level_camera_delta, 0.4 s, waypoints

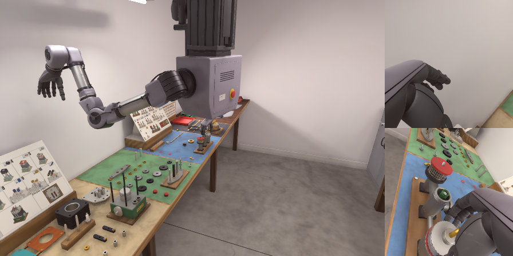R 122 707 1777, 1 100 0, -80 1 -60, 52, tips 14 11 124, 23 79 125, 5 77 125, -11 40 66, -27 38 59. L -646 248 1105, 0 100 0, 80 0 -60, 96, tips 15 12 123, 26 -105 124, 5 -106 125, -16 -106 122, -40 -102 103. Base. Camera 1618, 0 35 94, 100 0 0

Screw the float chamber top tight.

R500500502500565500482t501518498i499491499m500492498r500500496l500500497 L500500500 B500500500
